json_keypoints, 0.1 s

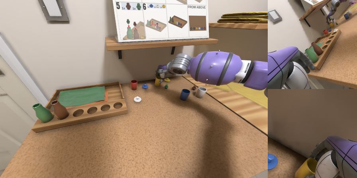R 686 -345 58, 27 -4 -96, 95 -15 28, 36, tips 15 20 124, 24 72 125, 7 71 125, -10 42 56. L 414 389 98, 24 -24 -94, -66 67 -34, 51, tips 15 -14 124, 21 -80 125, 4 -80 125, -13 -81 122. Base. Head -17 36. Camera 215 -26 370, 77 -24 -59, -29 -96 0
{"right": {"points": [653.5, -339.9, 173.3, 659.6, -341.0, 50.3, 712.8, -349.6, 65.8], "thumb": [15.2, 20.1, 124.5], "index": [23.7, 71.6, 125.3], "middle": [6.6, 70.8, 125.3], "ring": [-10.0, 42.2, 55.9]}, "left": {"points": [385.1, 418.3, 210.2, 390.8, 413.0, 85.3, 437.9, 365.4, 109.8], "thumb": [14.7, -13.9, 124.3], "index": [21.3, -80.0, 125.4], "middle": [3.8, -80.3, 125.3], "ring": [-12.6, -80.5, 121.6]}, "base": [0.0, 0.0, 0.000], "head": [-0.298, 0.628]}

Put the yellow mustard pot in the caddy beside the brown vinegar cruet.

{"right": {"points": [623.5, -314.8, 179.6, 635.8, -316.3, 58.5, 675.0, -321.6, 69.5], "thumb": [16.2, 37.1, 120.4], "index": [22.7, 63.9, 123.5], "middle": [6.5, 63.9, 123.3], "ring": [-10.0, 43.2, 55.9]}, "left": {"points": [385.2, 418.3, 210.1, 391.0, 412.9, 85.2, 438.0, 365.4, 109.7], "thumb": [14.8, -13.9, 124.3], "index": [21.2, -79.4, 125.4], "middle": [3.8, -79.5, 125.3], "ring": [-12.6, -79.9, 121.7]}}
